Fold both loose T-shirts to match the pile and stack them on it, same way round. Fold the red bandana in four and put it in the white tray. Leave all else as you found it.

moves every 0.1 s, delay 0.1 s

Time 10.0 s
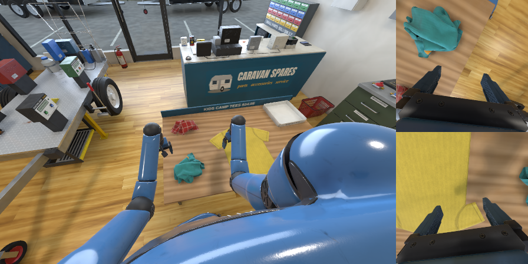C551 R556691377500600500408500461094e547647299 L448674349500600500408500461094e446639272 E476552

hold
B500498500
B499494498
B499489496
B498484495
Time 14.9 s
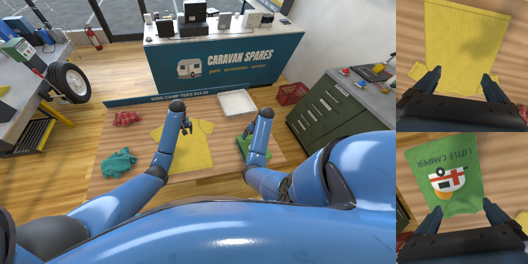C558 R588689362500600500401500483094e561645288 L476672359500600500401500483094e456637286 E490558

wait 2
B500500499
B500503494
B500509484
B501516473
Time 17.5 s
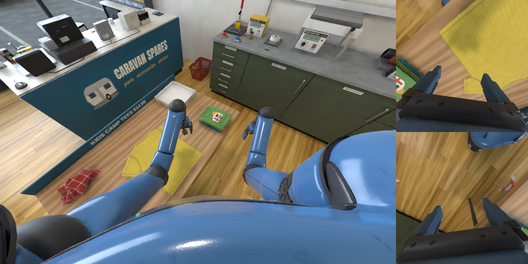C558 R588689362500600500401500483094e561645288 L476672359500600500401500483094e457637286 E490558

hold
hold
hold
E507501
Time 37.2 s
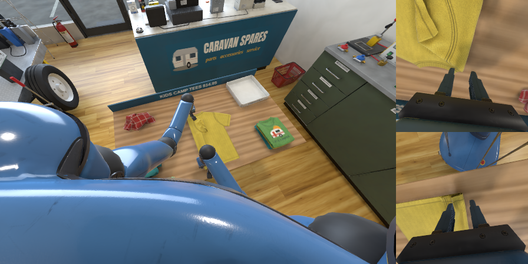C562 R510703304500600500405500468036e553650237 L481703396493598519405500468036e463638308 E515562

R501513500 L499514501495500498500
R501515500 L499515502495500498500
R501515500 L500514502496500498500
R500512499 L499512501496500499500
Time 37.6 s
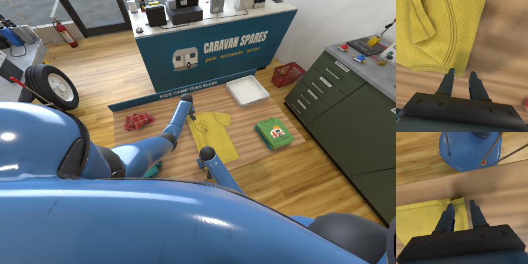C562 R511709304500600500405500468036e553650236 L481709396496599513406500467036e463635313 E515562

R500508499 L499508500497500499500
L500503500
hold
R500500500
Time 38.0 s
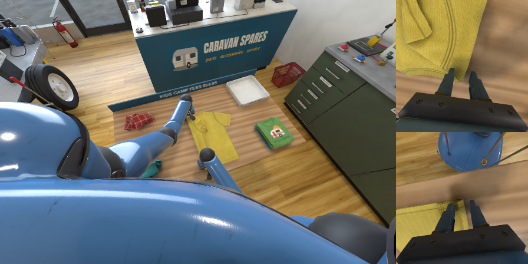C562 R511713303500600500405500468036e553650236 L480713397497600508406500467036e464632317 E515562

hold
L500500500
R500501500 L500501500
R500502500 L500503500
R500502500 L500503500
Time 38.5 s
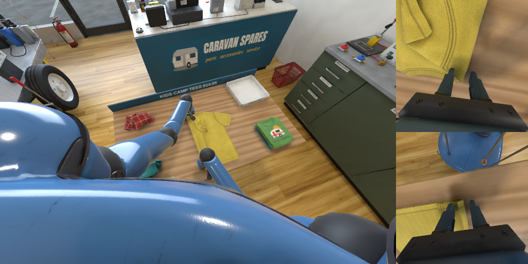C562 R511713304500600500405500468036e553650236 L481713397497600509406500467036e464632317 E515562

R500502500 L500503500
R500503500 L500503500
R500503500 L500503500
hold
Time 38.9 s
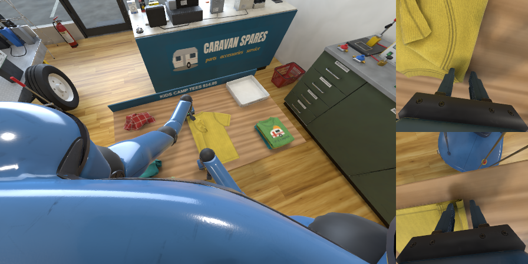C562 R511714304500600500405500468036e553650237 L481714397497600509406500467036e464631318 E515562

hold
hold
R501502500499500501493 L500504500500500500494
R502502500 L501504501
R502502501500500500488 L502503501499500501488
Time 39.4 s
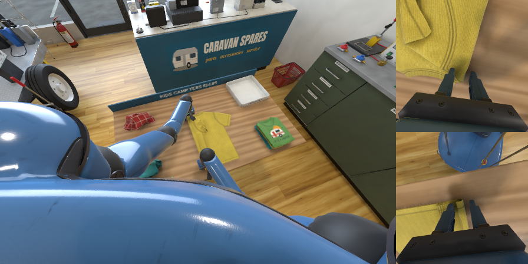C562 R511714304500600500405500468036e553650237 L481714397498600509406501467034e464631319 E515562

R503502501 L502503500
R503502501500500500484 L501503500500500501493
R503502501 L502504500
R503502500500500501492 L502504500500500500493
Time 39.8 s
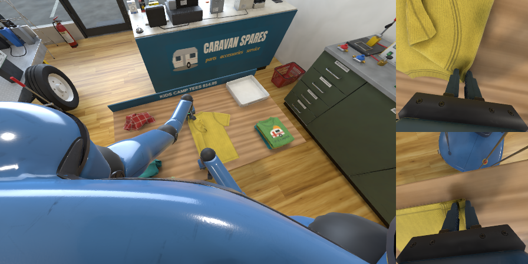C562 R512714304501600500405501468018e553650237 L482714398497600509406500467017e464630320 E515562

R503503501 L502503500
R503503501499500500496 L502504500499500501496
L502504501
R503503501 L502504500
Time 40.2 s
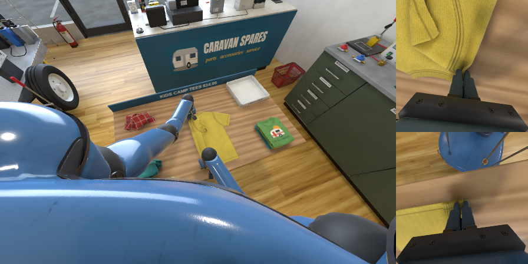C562 R513714305500600500405500468008e554650237 L483714398497600508406500467007e465629321 E515562

R504503501 L503504500
hold
R503503500 L502503500
hold
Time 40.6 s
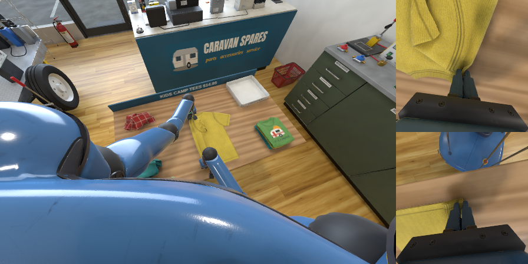C562 R514714305500600500405500468008e554650237 L484714399497600508406500467007e466628322 E515562

L501504500
hold
hold
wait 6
R502500500500500501500 L502500500501500501500
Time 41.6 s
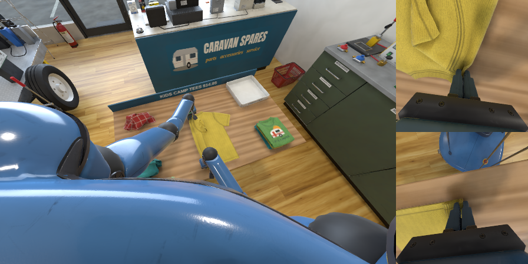C562 R514714305500600500405500468008e554650236 L484714399497600508406500467007e466628322 E515562

R502496500500500502500 L502496500
R503491500499500503500 L503491501502501502500
R504485501499500504500 L504486501502501504500
R506482501499500506495 L506482501502500505495
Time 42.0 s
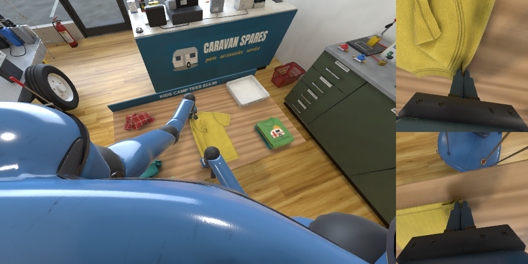C562 R515711305496600499405496468006e554650235 L484711398494599510405498468006e466630319 E515562

R507480502499500507500 L507480502502500505500
R508480503499500508500 L507480503502501506500
R509481503499501509500 L508481503502501506500
R510481503499501510500 L509481503501500507500
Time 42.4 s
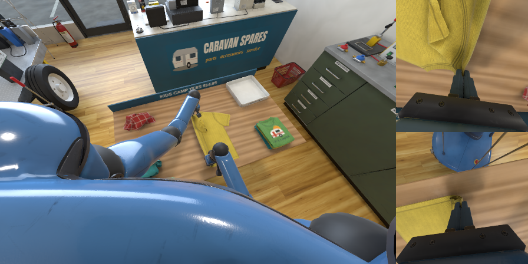C562 R518703306485599498406485468004e555650233 L487703399486598513406491468004e469630318 E515562

R510481503499500510500 L510481503501500507500
R510483504499500510500 L511482503502501507500
R510484504498501510500 L510484503502501507500
R510486503498501510500 L509485504501501507500
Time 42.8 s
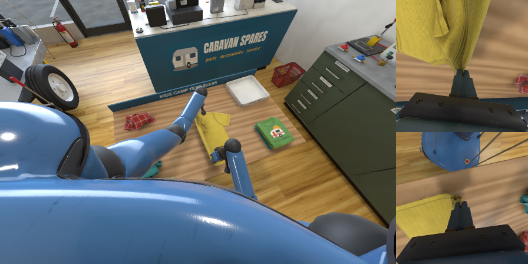C562 R523695308469595497410470469004e555650231 L492695401476596516407482469004e473628318 E515562

R510488503498500510500 L509488504501501507500
R510489504498500510500 L509490503501501507500
R509491503497501510500 L510490503501501507500
R508493502498501509500 L509491503501500506500
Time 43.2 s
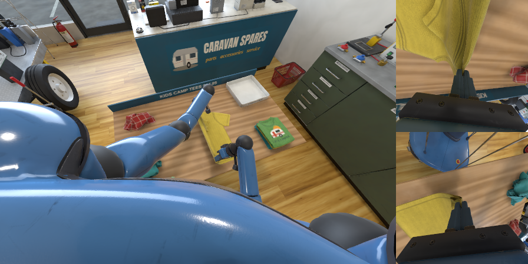C562 R527689309455589494415455471004e554650233 L496690402467593518409473470004e479624321 E515562

R507494502499500507500 L507493502501500505500
R505495502499500505500 L505495501501501504500
R503496501499500503500 L503497501500501503500
R501498500499500502500
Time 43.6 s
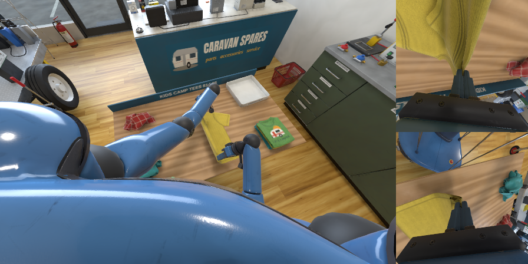C562 R530687310446584493420447472004e554650235 L499687403460590519411467470004e483620323 E515562

hold
hold
hold
B501499500
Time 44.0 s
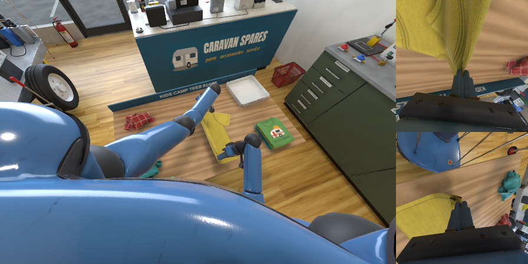C562 R530687310445583492421445473004e554650236 L499687403460589519411466470004e484619324 E515562

B504494500
B510485500
B517475500
B524467500
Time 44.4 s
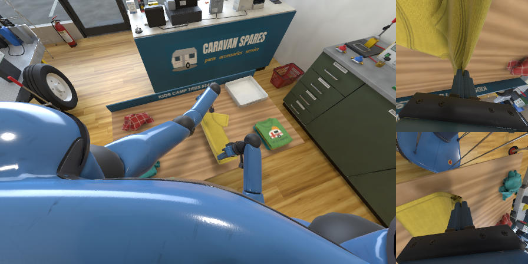C562 R531686310446584492420446473004e557650237 L500686404460590519411467470004e486619324 E515562

B528461500
B530457500
B530456500
B529458500
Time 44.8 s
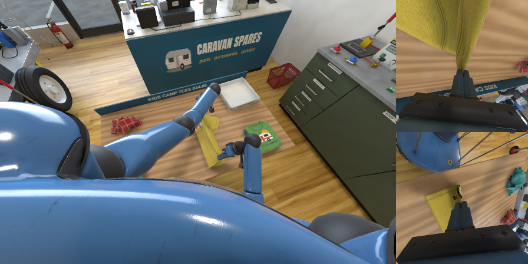C562 R530687310445583492421445473004e551650234 L499687403459589519411466470004e481619322 E515562

B526462500
B522469500
B516477500
B510487500
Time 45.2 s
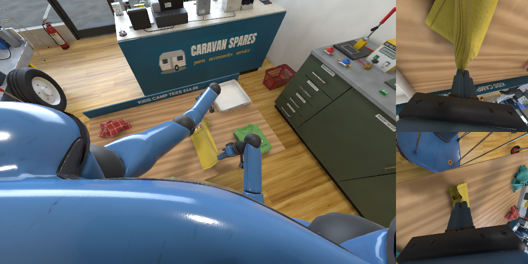C562 R529687310445583492421445473004e552650235 L498687403459589519411466470004e481619323 E515562

hold
hold
hold
hold
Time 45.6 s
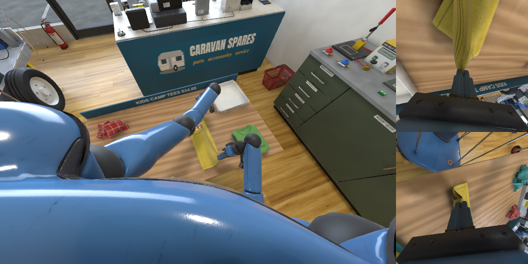C562 R530687310445583492421446473004e555650236 L499687403460590519411466470004e485619324 E515562

hold
hold
hold
hold
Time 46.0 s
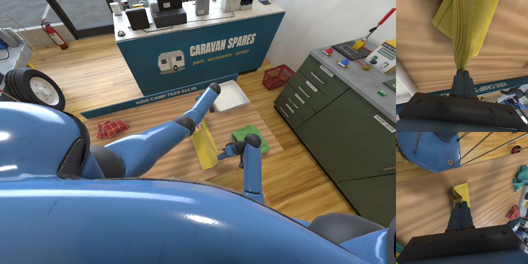C562 R530687310445583492421445473004e554650236 L499687403459589519411466470004e483619323 E515562

hold
hold
hold
hold
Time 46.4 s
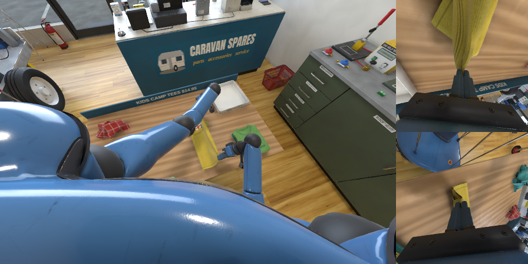C562 R530687310445583492421446473004e555650236 L499687403460590519411466470004e485619324 E515562

hold
R499500500 L499500500 B501499500
R497500499 L498499499 B501498500
R497499498 L497499498 B502497500
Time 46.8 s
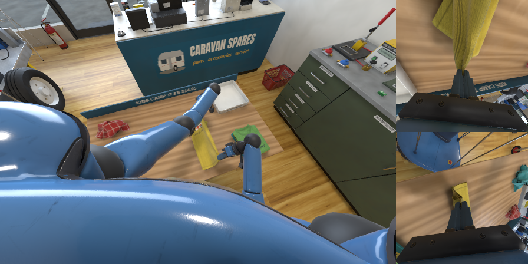C562 R530687310445583492421446473004e554650236 L499687403460590519411466470004e484619324 E515562

R496499498 L496500498 B502497500
R495500498 L495500498 B503496500
R494500498 L494500498 B504495500
R493500497 L492500498 B505493500
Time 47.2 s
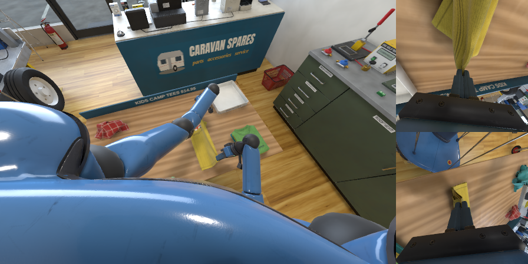C562 R528687309445583492421446473004e554650235 L497687402460590519411466470004e482621322 E515562

R492500497 L491500498 B505493500
R491499497 L491499497 B505492500
R490499496 L490500496 B506491500
R489500496 L489500496 B506490500
